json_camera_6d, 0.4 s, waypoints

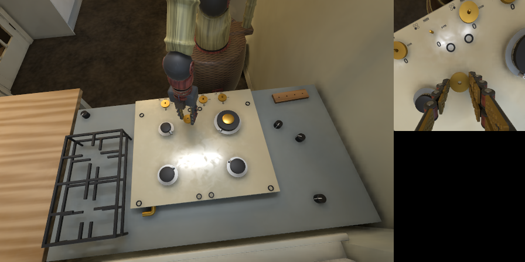R -39 -59 733, 4 44 90, 95 25 -16, 38. Base. Camera 747, -4 -42 -91
{"arm": {"position": [-0.039, -0.059, 0.733], "rotation": [0.298, -0.864, 0.406, 0.954, 0.251, -0.164], "gripper": 0.038}, "base": [0.000, 0.000, 0.000]}

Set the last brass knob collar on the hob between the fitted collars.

{"arm": {"position": [-0.054, -0.145, 0.774], "rotation": [0.306, -0.865, 0.397, 0.951, 0.261, -0.164], "gripper": 0.031}, "base": [0.000, 0.000, 0.000]}
